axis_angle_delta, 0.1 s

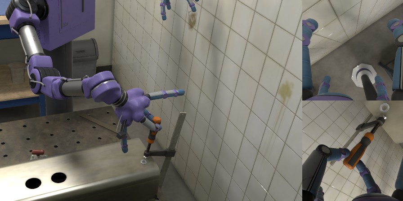R 791 -393 298, 43 59 -68, -81 59 0, 25, tips 0 -22 178, 142 0 161, 0 22 177, -143 0 161. L 467 414 411, 41 15 -90, 84 -45 30, 195, tips 0 110 179, 110 0 179, 0 -110 179, -110 0 179. Camera 1282 -1418 1136, -38 75 -55, 86 50 10

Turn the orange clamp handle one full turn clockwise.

right position: -0.2 0.0 0.0; rotation: -0.06 -0.11 -0.99 11.1; gripper: 0.9; thumb: 0.0 2.4 -1.5; index: -0.8 0.0 0.6; middle: 0.0 -3.2 -2.2; ring: 0.8 0.0 0.6
left position: 0.0 0.0 0.0
